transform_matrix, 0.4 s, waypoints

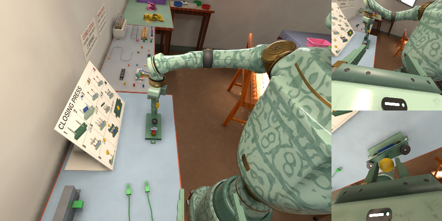R 473 -303 158, 0 1 -100, -24 -97 0, 46. L 358 172 315, -14 -97 -18, -99 12 10, 110. Base. Camera 503 326 738, -10 -71 -70, -99 4 10
right matrix: 0.970 -0.241 -0.004 0.473 -0.241 -0.970 0.005 -0.303 -0.005 -0.004 -1.000 0.158; gripper: 0.046
left matrix: 0.072 -0.988 -0.140 0.358 -0.191 0.124 -0.974 0.172 0.979 0.097 -0.179 0.315; gripper: 0.110
base: 0.000 0.000 0.000

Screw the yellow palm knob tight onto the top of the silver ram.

right matrix: 0.786 0.618 -0.002 0.473 0.618 -0.786 0.006 -0.303 0.002 -0.006 -1.000 0.158
left matrix: 0.072 -0.988 -0.139 0.358 -0.188 0.124 -0.974 0.172 0.979 0.097 -0.177 0.315
